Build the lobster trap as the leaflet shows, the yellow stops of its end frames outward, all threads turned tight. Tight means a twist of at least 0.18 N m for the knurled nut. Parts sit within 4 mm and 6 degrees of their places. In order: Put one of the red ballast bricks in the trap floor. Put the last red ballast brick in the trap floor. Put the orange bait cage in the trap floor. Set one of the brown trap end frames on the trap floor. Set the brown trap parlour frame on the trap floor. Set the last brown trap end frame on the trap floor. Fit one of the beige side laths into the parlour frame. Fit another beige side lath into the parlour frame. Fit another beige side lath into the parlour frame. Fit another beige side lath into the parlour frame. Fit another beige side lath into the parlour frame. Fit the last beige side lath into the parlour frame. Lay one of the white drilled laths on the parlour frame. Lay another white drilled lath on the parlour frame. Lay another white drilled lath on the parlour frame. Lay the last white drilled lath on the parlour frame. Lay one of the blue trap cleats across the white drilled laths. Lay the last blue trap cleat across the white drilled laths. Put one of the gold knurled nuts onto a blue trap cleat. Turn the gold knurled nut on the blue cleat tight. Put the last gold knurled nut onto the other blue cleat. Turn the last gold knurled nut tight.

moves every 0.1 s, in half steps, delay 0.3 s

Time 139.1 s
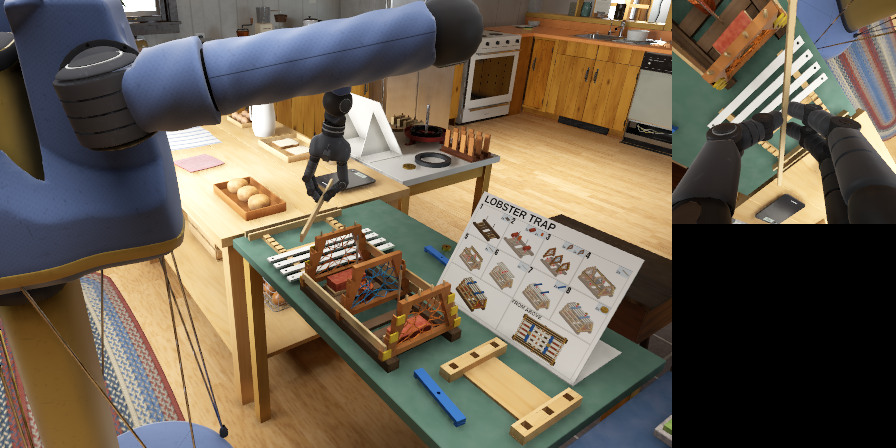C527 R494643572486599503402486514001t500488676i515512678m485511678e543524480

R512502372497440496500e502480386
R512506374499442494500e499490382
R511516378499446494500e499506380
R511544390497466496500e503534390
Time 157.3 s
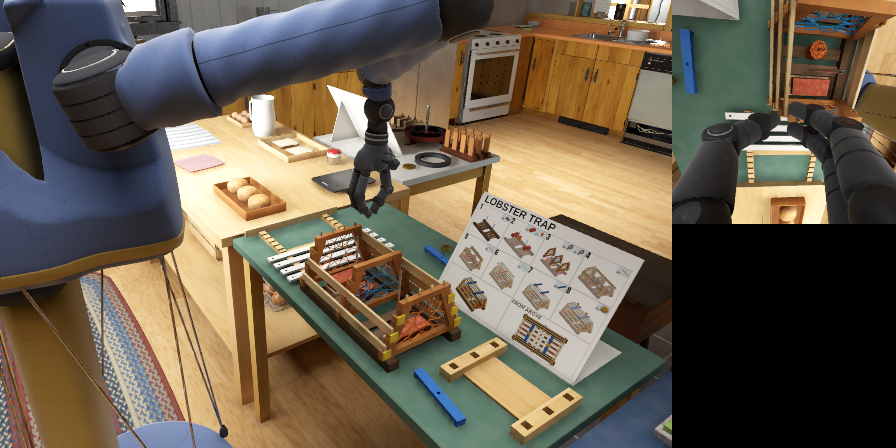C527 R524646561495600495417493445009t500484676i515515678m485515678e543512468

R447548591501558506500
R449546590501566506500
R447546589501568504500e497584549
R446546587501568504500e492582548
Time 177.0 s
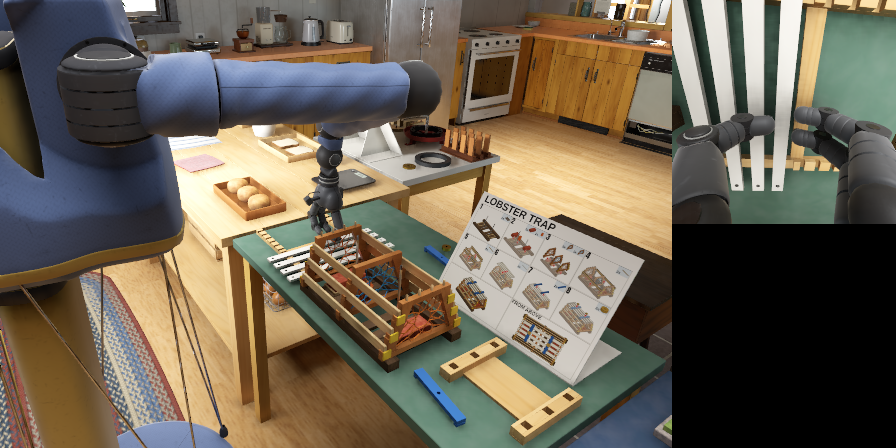C527 R497690599498600502444497583020t500478659i515521660m485520660e536556510

R498514502
R496510503
R495506505
R493504507
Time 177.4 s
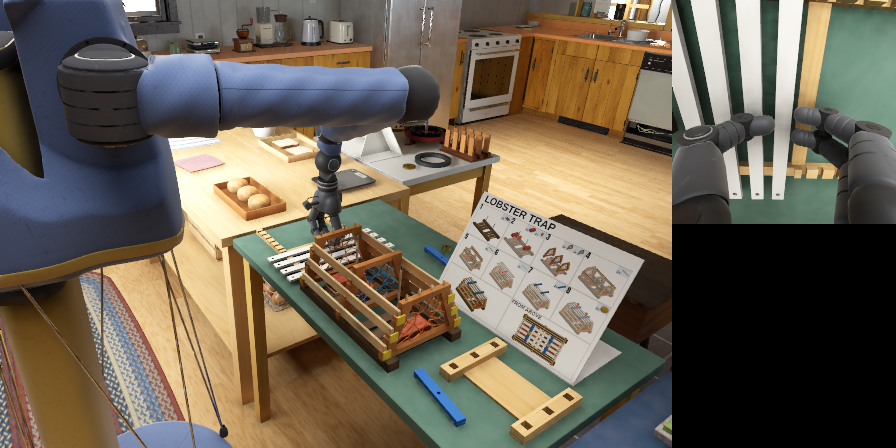C527 R496694599499600502445498584020t500478659i515521660m485520660e535559511

R493504507
R493504507
hold
R494502503
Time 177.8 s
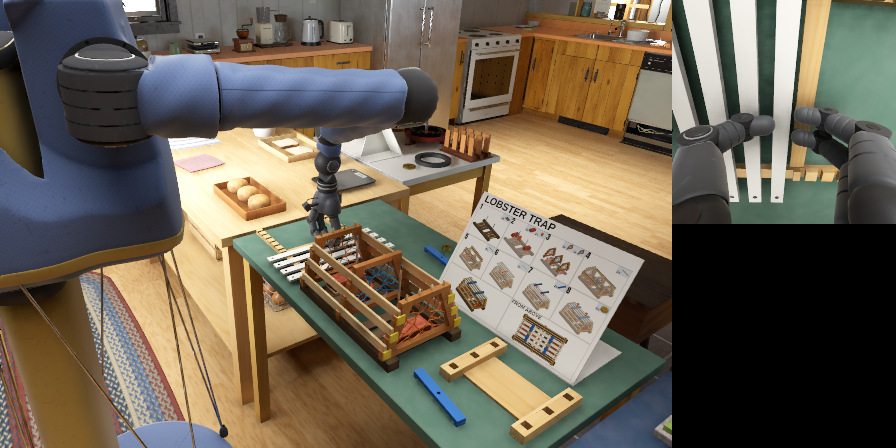C527 R496695600499600502445498584020t500478659i515521660m485520660e535560512

Rt500505500i500495500m500496500
Rm500495500
Rt500505500i500495500m500495500
Rt500500499i500499499m500499499
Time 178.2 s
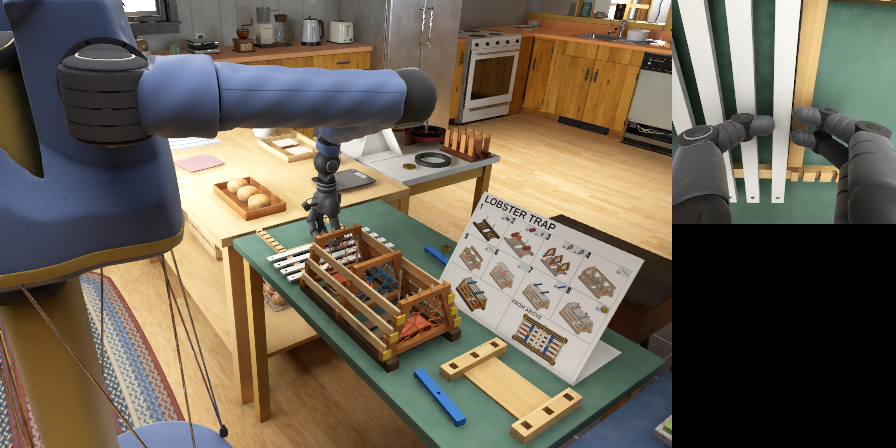C527 R496695601499600502445498584020t500478659i515521660m485520660e534561513

Rt500502498i500498498m500498498
hold
Rt500503498i500497499m500497499
Rt500504498
hold
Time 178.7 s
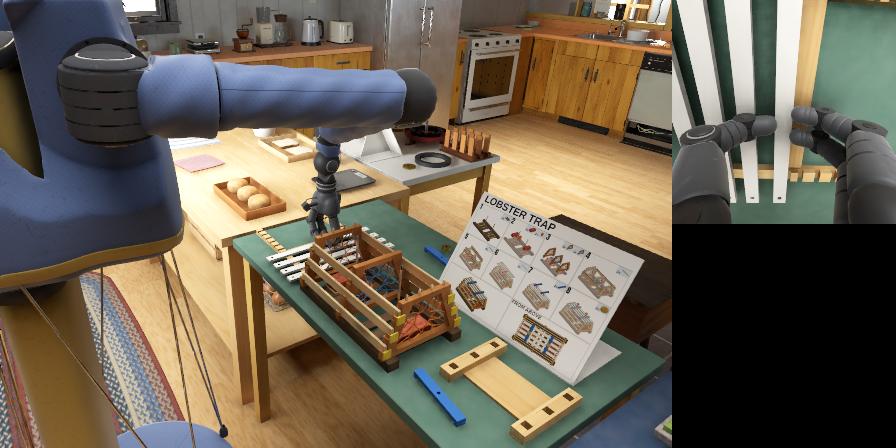C527 R495695601499600502445498583015t500480659i515517660m485518660e534561513

Rt500505498i500496499m500496499
hold
R498498500t500506497i500495498m500495498
R498486498e508492486
R499470496e511478482
R507448484498494500500
R515428471498488500500
R521410460500478500500
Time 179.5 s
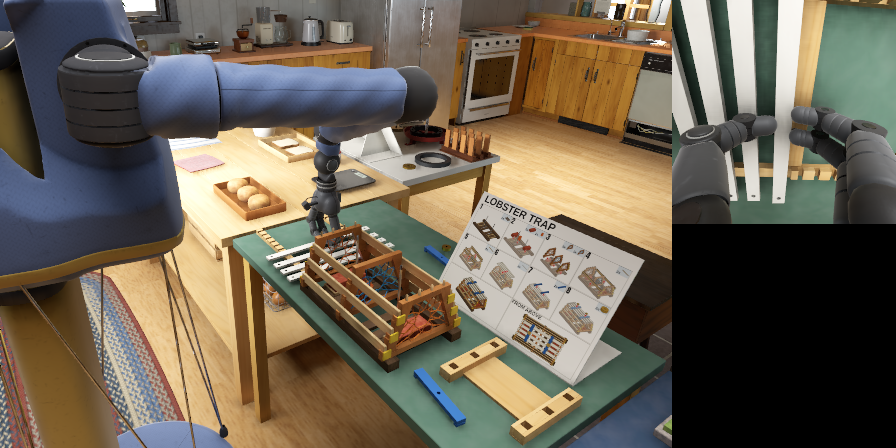C527 R495694601499600502445498584015t500480659i515517660m485517660e534560512

R524400453500470500500e526420430
R526394453498464500500e521412433
R526392453498464500500e518416428
R526394453498464500500e513418427
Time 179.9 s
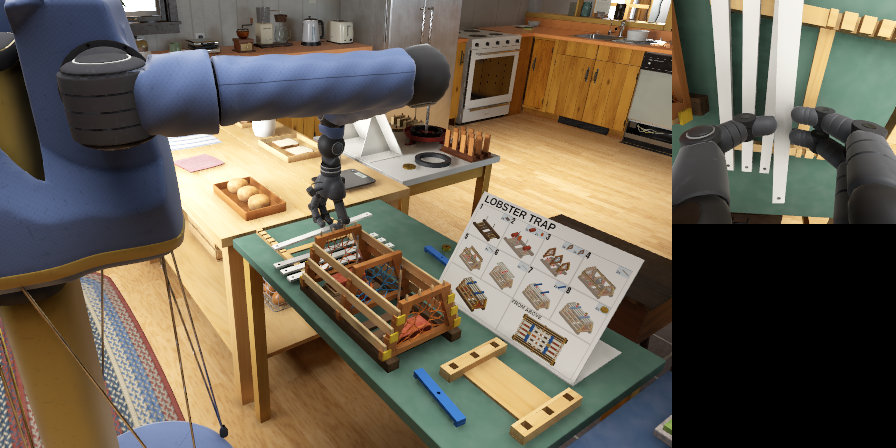C527 R499677593499600502436498576015t500480659i515517660m485517660e538548505

R527400448496462501500
R535426435498452500500
R545456421498442500500
R549478412498436500500e514466394
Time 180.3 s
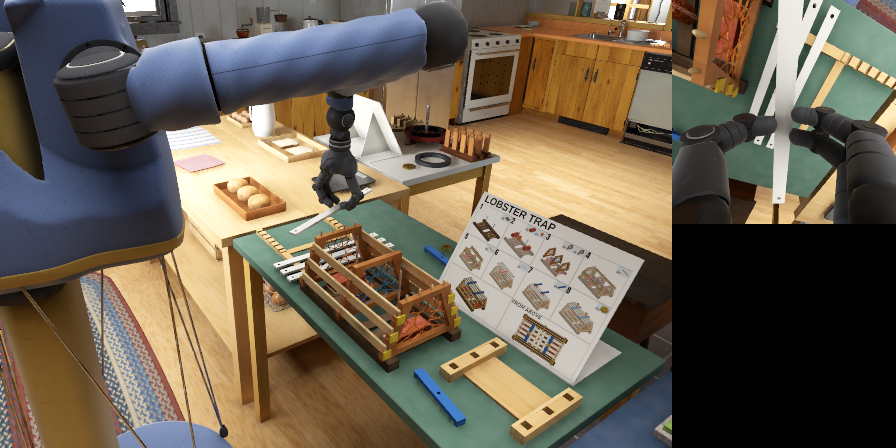C527 R505655583499600502418498557015t500480659i515517660m485517660e541528492

R551486410498434498500
R547492410498434498500
R547498410498436498500
R547504410498436498500e504492398
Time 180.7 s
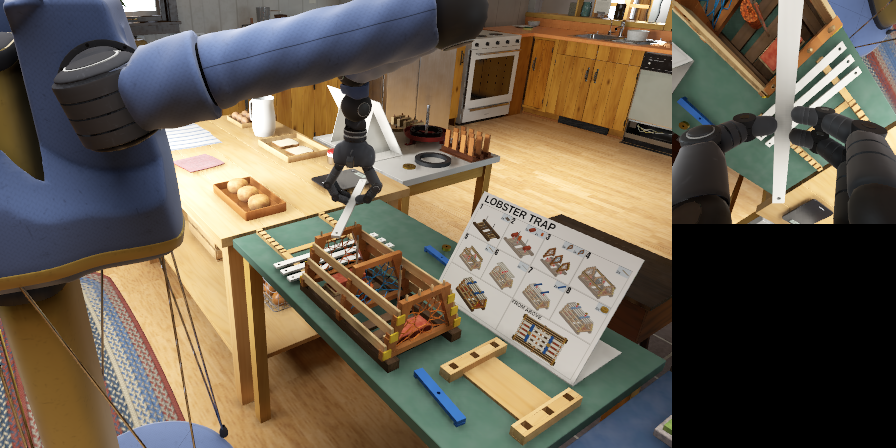C527 R515646566499600501401498517015t500480659i515517660m485517660e543516474

R549510410500436498500e501494400
R549518412500446500500e501504400
R548526414498458500500
R538526428498476498500
